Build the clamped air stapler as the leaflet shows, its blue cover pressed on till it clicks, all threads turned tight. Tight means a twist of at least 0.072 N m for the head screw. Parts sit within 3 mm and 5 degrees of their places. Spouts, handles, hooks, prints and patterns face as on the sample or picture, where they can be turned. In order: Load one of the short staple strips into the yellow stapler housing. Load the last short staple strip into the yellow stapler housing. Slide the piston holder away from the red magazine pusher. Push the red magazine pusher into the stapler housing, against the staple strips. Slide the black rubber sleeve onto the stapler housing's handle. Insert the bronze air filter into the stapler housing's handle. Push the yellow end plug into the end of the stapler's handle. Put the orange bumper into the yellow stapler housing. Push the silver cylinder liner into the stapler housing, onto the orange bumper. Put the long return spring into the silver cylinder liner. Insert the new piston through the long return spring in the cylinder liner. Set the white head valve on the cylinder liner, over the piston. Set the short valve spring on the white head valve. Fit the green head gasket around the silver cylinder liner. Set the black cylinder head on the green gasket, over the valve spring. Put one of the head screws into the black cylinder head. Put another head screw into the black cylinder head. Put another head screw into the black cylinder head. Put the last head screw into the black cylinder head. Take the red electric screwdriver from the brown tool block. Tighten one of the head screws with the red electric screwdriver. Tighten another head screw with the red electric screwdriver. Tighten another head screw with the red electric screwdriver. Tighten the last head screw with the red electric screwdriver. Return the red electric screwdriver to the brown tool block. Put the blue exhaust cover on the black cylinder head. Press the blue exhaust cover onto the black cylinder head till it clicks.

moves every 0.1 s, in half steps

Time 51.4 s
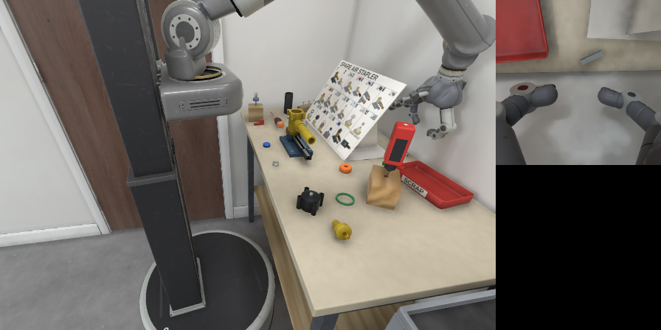C533 R643589441507598520482481596048t500463658i530625657m500534661r470625657e555469418

R497552514496500501500
R497550514496500501500
R497550514496500501500
R498542512497500503500
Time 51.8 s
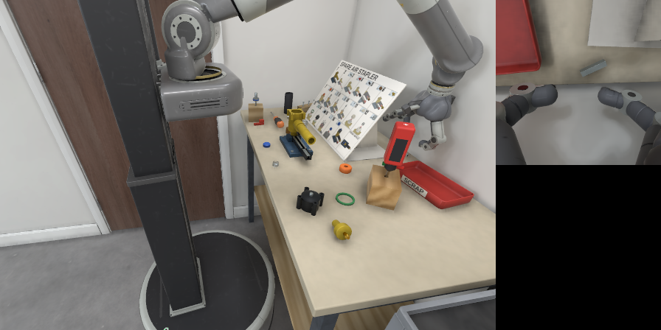C533 R642599444506598518482483597048t500463658i530625657m500534661r470625657e558476421

R500532511
R499518507498500501500
R499506503
hold
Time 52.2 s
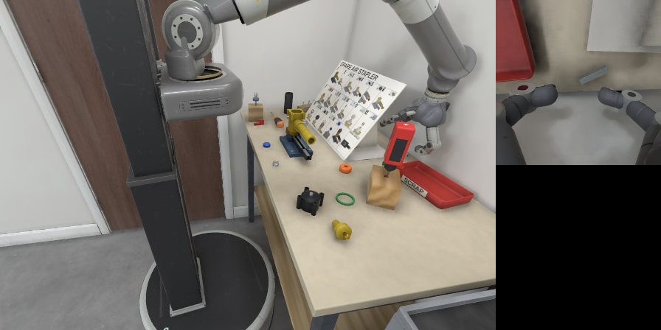C533 R642605446504599517482484597048t500463658i530625657m500534661r470625657e559480423

hold
R501510513499502498500
R499520524
R497528531
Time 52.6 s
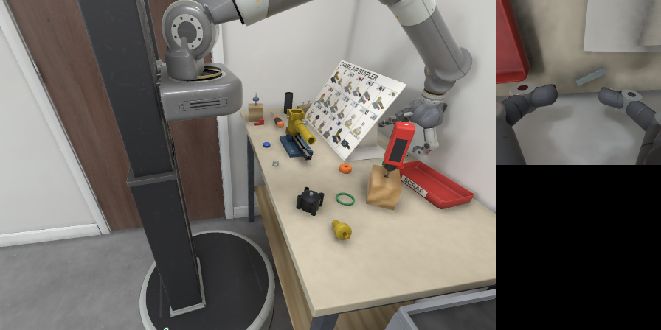C533 R642608448505599516483485597048t500463658i530625657m500534661r470625657e560481425

R498528529497500499500
R498528522
R500524517499502498500
R502520510
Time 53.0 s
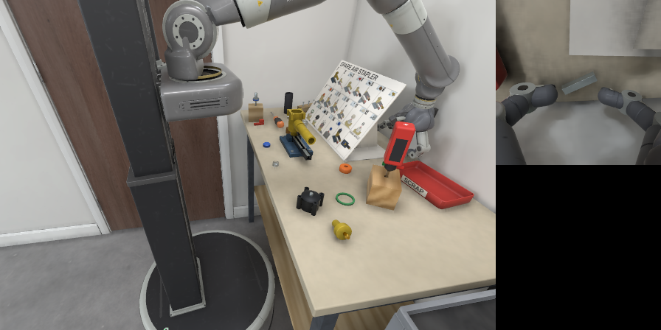C533 R642613454505599515483486598048t500463658i530625657m500534661r470625657e561485429

R501518508
R500518506
R500514504
R500508500
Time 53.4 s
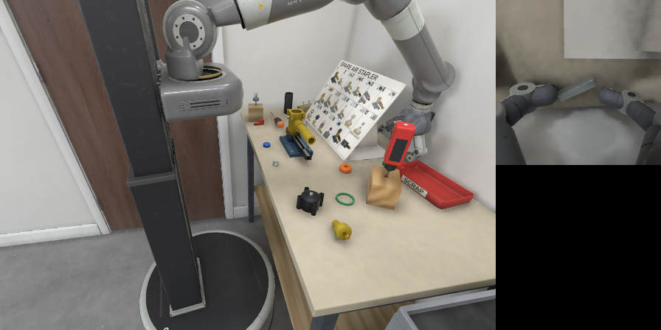C533 R642617455506599515483486598048t500463658i530625657m500534661r470625657e562488430

hold
hold
R498500501
Rt500504500m500497499
Rm500496499
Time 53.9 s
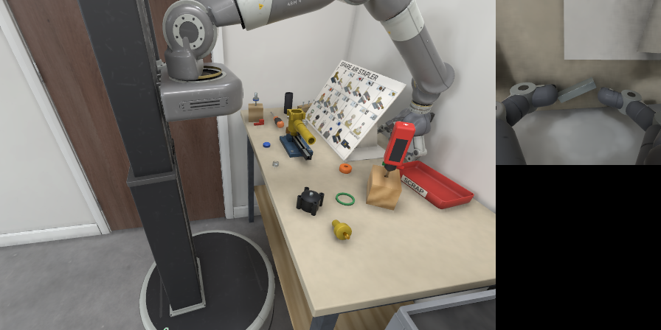C533 R642618455506599515483486598047t500464658i530625657m500534660r470625657e562488429

Rt500504500m500495500
Rt500505500m500495500
Rt500506500m500495500
Rm500495500
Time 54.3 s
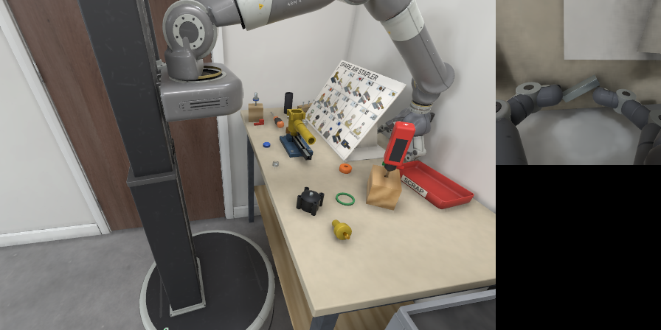C533 R642618455506599515483486598034t500470658i530625657m500527660r470625657e562488429

Rt500504500m500495500
Rt500503500m500495500
Rt500503500m500495500
Rt500503500m500495500
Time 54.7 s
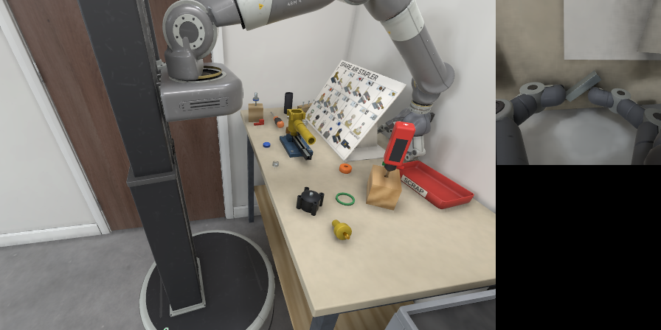C533 R642618455506599515483486598026t500473658i530625657m500522660r470625657e562488429

Rt500504500m500495500
Rt500504499m500495500
Rt500504499m500495500
Rt500504499m500495500
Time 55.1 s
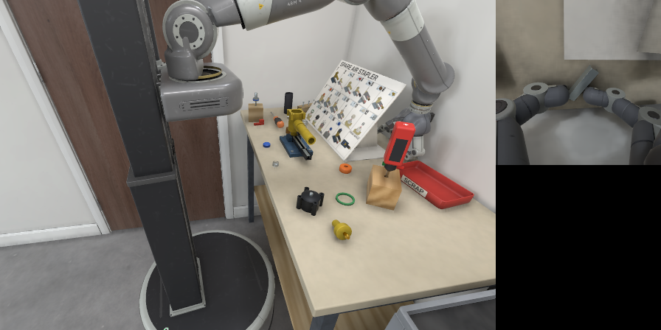C533 R642618455506599515483486598015t500477658i530625657m500515660r470625657e562488429

Rt500504500m500495500
Rt500504500m500495500
Rt500504500m500495500
Rt500505500m500495500
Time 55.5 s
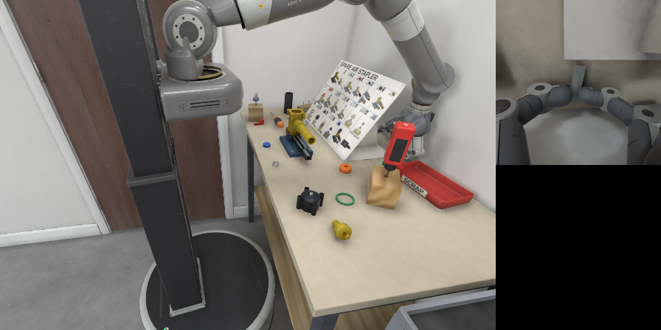C533 R642618455506599515483486598006t500481658i530625657m500510660r470625657e562488429

Rt500505500m500499500
Rt500501499i500498502m500497498r500499501
Ri500493506r500496503
Ri500493506r500495505
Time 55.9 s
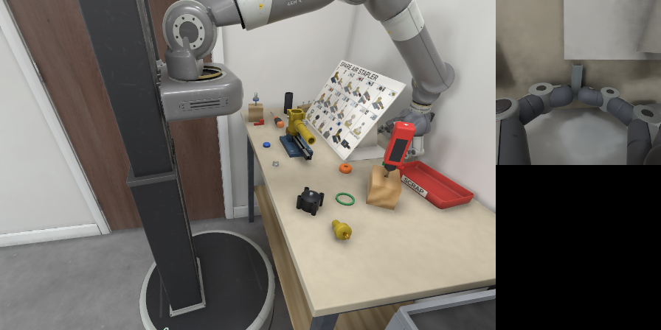C533 R642618455506599515483486598004t500482658i530621660m500510660r470622659e562488429

Ri500492506r500495504
Ri500494505r500493505
Ri500494504r500494505
Ri500495503r500494505
